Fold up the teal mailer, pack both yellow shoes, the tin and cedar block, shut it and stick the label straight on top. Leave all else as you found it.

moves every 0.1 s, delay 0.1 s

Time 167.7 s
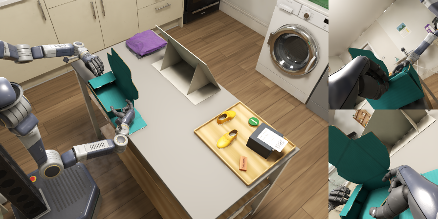C550 R443760478443505582582504556048t519503624i517588626m506543574r490540566l479539560e384745384 L407753526551559437463581546000t515459623i521445624m504444624r487438621l473445609e314724534

R500514502i488512496m500501501 L502506499t500497499i500502500m500501500
Ri488513496 L503506499l500501500
Rt489498499i487513496 L503506499t500499500i500501500
Ri487512496 L503505499501501501500
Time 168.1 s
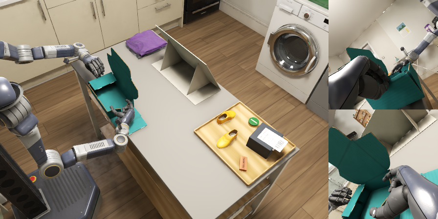C550 R443760478443505582582503557050t519502624i517591626m506544574r490540566l479539560e384745385 L407755526551559437463581546000t515458622i521446625m504444624r488439621l473446609e315724534

Rt489498499m500500501 L504505498502501502500
Rt489498499i487510495 L504505497502500502500
Ri486510495 L504505497503499502500
Rt488498499m500500501 L504504498503500502500
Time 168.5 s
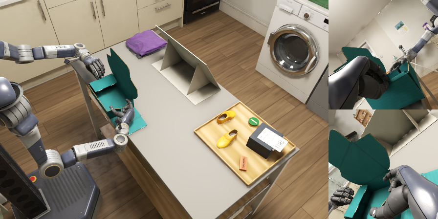C550 R442760478443505582582503557050t518502624i516591626m506544574r490540566l479539560e385745385 L408757525549562439461578549000t515458622i521445625m504444624r488439621l473446609e315724534

Ri486510495 L504504498504500503500
L504504498505500504500
Rm500499501 L503504499504500504500
hold
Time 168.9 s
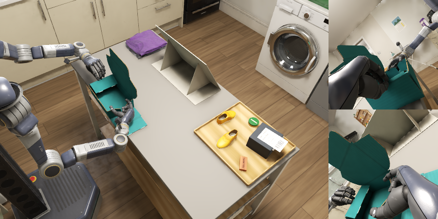C550 R442760478443505582582503557050t518503625i515591626m506544575r490540566l479539560e385745385 L408757524546568443458574553000t515457622i521445625m504443625r488439621l473446609e314723535

hold
Rt488497498 L503506499502500502500r500501500
Ri487511494 L503508499503500503500t500503501i500501500m500501500l499498500
L503509499504500504500t500506502i500499500m500501500r500503500l499496500
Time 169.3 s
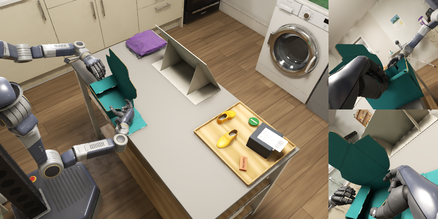C550 R442760478443505582582503557049t518503624i515590626m506543575r490540566l479539560e385745384 L409758524545569444457572555000t515456622i521443625m504442625r488439621l473446609e314723535

L503510499504500504500t500507503m500501500l500495500
Rt487497499i487513495 L503510499504500504500t500506502l500496500
Rt487498499i487514495m500501500 L503510498504500504500m500503500
L504511498504500504500t500501500
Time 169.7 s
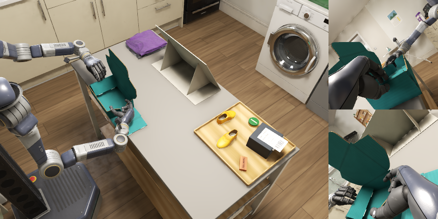C550 R442760478442505582582503557050t517502625i515590625m506543575r490540566l479539560e385745384 L409758524543574448455567558009t515464624i521440626m504440626r488442621l472441609e313722536

L504512498503500504500i499504499m500504499e501497503
Ri487513495 Li499505499m500505499
L503512499
Rm500499499 Li500506499m500506499
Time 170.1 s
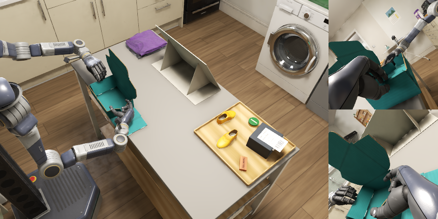C550 R442760478442505582582503557050t517503625i514592626m506544575r490540566l479539560e385745384 L409759523542575449454566560009t515464624i521440626m504440626r487442621l472440609e312721537

Rt488497498i488512494 Lr500500501
Li500507498m500507498
Ri488512494e505498493
Re510496487 Li499507498m500508498
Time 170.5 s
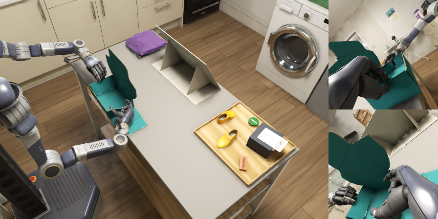C550 R442760478442505582582504557049t517503624i514591625m506543574r490540566l479539560e386745383 L409759523542575449454566560008t515464624i521441626m504440626r487443621l472440609e312721537

Rt488496498e512495484 Li499507498r500500502
Ri489513495e513494484 Li500508498m501508498r500499502
Re515492484 Lm501508497
Re516491485 Li500508497m501508497
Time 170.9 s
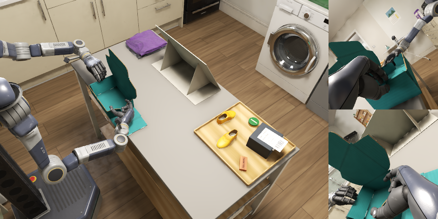C550 R442760478442504582582504558049t517503624i514591625m506543574r490540566l479539560e391742376 L409758523542575450454566560008t515464624i521442626m504441626r488443621l472440609e312721537

Ri489513495e516490486
Rm500500501e517490487 Lr500497501
Rt489497498e515491489 Lm500508497
Li499508497r500497502
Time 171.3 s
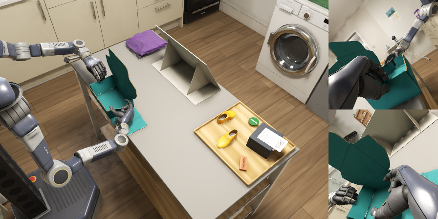C550 R442760478442504582582504558049t517503624i514591625m506543574r490540566l479539560e398737370 L409759523542575450454566560008t515464624i521442626m504442626r488443621l472440609e312721537

Rt489497498i490513495 Lm500508496
Lm501509496
Rt489497499
Lt501499500r500500499
Rt489498499
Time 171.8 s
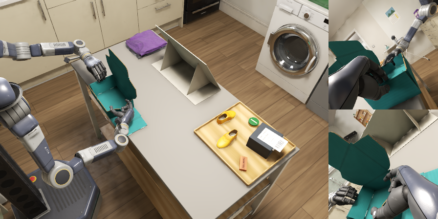C550 R442760478442504582582504558049t517504624i514591625m506543574r490540566l479539560e399737369 L409759523541576449454565560008t515464624i521442625m504442625r488440623l472440609e313721537

Lt501498500r500501499
Rt490499498 L502511501
Ri491513495e491507509 Lr500502499
Re485511515
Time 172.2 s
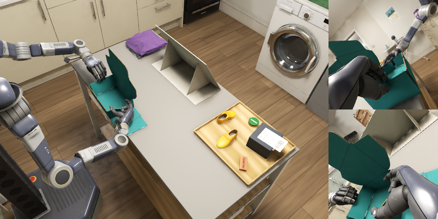C550 R442760478442504582582504558047t517505623i514591625m506543574r490540566l479539560e397738371 L409759523541576449454565560008t515464625i521442625m504442625r488441622l472440609e313721537

Rt490499499e484511517
Re485510517 Lm500510496
Re486509517 Li500508498
Rt490499499i491513496e487508517 Lr500502499
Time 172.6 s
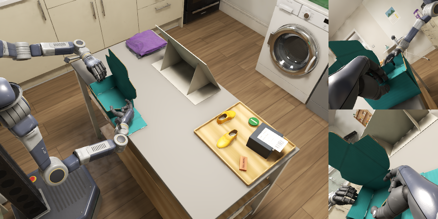C550 R442760478442504582582504557047t518506623i515591625m506543574r490540566l479539560e392741375 L409759523541576449454565560008t515464625i521442625m504442625r488441622l472440609e313721537

Rt491499499e488507517 Lt501498500m501510496
Rm500501500e490506517
Re491505516 Lt501497499i499509497
Re493504514 Lr500501500
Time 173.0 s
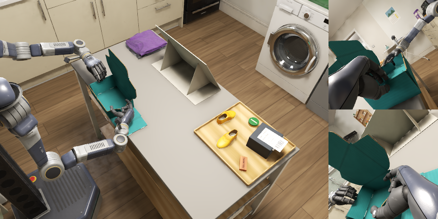C550 R442760478443505582582504557047t518506623i515592626m506544574r490540566l479539560e385745384 L409759523541576449454565560007t515464625i521442626m504442626r487442621l472440609e313721537

Re494503513 Lm501511496
Rt492499500i491511495e495502512
R504512501t495500498i497501496m500500501 Lt502497500
R504501501t496503494i499498496 L502512501
